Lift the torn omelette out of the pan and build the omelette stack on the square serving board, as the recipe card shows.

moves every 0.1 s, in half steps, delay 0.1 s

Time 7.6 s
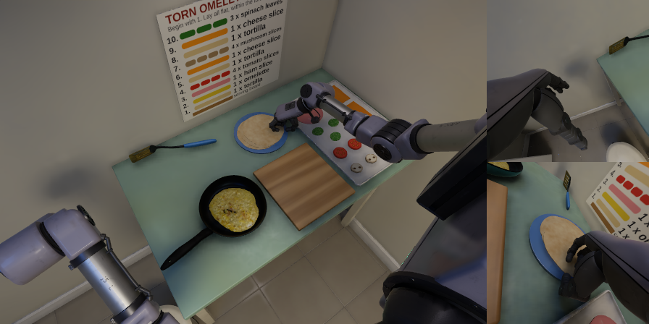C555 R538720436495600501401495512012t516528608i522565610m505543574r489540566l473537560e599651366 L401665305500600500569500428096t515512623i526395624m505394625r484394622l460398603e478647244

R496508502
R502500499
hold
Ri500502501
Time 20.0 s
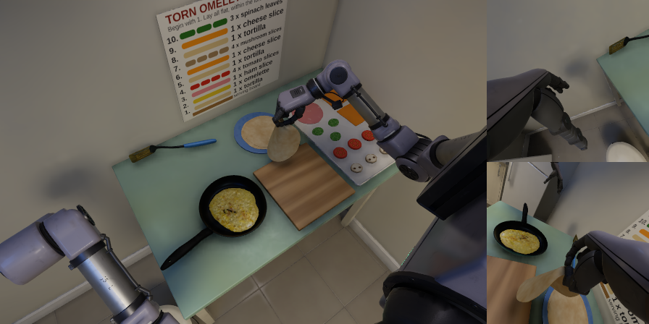C555 R532676397477597491406476477000t515543608i522555609m505545563r488543556l472540551e616659352 L401665305500600500569500428096t515512623i526395624m505394625r484394622l460398603e478647244

R505502389495478498500
R505502389495476498500
R503502399496478500500
R503502410496480500500
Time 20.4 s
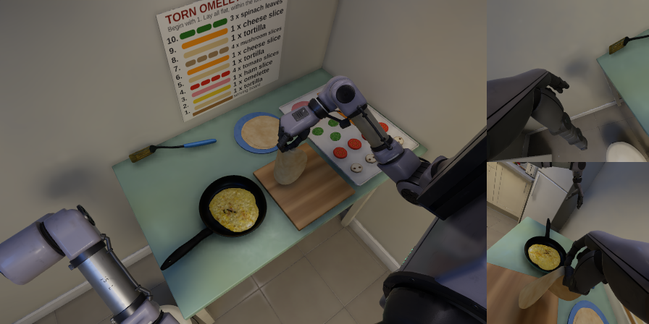C555 R533677374480597485410476463000t515543608i522555609m505545563r488543556l472540551e613664336 L401665305500600500569500428096t515512623i526395624m505394625r484394622l460398603e478647244

R504502427496484500500
R503500445497488499500
R502500460
R501502471497496499500
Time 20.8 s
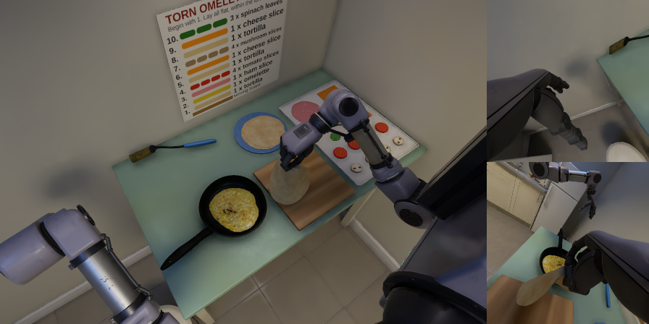C555 R534677362481597482414475456000t515543608i522555609m505545563r488543556l472540551e609666327 L401665305500600500569500428096t515512623i526395624m505394625r484394622l460398603e478647244

R504512483
R506524493
R515532511498500501500
R527536528497500503500
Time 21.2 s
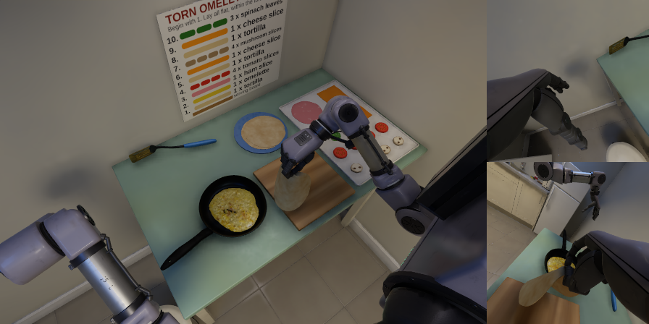C555 R535681359482596480414475455000t515543608i522555609m505545563r488543556l472540551e611666323 L401665305500600500569500428096t515512623i526395624m505394625r484394622l460398603e478647244

R539534540495500504500
R543532545494500507500
R544530547494500507500
R543532545492500508500
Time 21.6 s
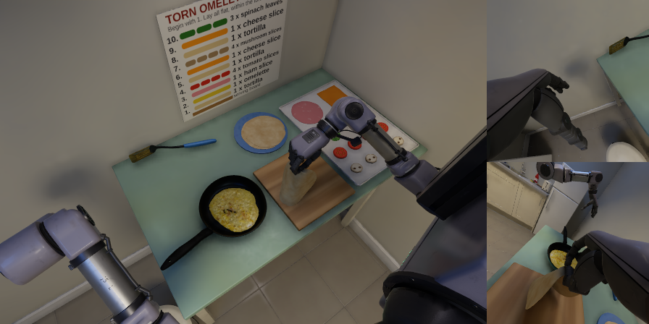C555 R543687367479595477415470456000t515543608i522555609m505545563r488543556l472540551e625664333 L401665305500600500569500428096t515512623i526395624m505394625r484394622l460398603e478647244

R542536543492502508500
R540538542492502508500
R539542540492500508500
R536546539494500507500
